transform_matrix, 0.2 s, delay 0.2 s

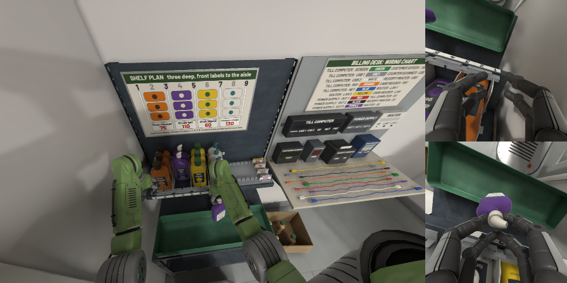R 497 -78 951, 3 1 -100, -40 92 0, 20, tips 18 -18 146, 18 18 146, -18 5 147, -18 -4 146. L 520 268 1040, 17 2 -99, -29 96 -2, 29, tips 19 23 147, 18 -23 147, -18 -23 147, -18 23 147. Base. Camera 118 -9 1687, 75 -8 -65, -11 -99 0
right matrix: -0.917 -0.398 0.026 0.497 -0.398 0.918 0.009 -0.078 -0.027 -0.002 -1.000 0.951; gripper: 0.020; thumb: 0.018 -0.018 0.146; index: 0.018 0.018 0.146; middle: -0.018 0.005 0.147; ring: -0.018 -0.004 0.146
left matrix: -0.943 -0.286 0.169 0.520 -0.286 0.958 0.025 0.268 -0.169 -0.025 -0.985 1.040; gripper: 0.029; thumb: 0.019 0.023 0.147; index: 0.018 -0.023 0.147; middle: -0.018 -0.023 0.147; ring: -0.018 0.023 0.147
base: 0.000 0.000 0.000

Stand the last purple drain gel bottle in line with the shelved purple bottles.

right matrix: -0.592 -0.806 0.001 0.491 -0.806 0.592 0.013 -0.036 -0.011 0.007 -1.000 1.024; gripper: 0.005; thumb: 0.018 0.004 0.135; index: 0.018 -0.014 0.129; middle: -0.018 -0.028 0.125; ring: -0.018 0.028 0.124
left matrix: -0.943 -0.286 0.170 0.520 -0.286 0.958 0.024 0.268 -0.170 -0.026 -0.985 1.040; thumb: 0.018 0.023 0.146; middle: -0.018 -0.024 0.147
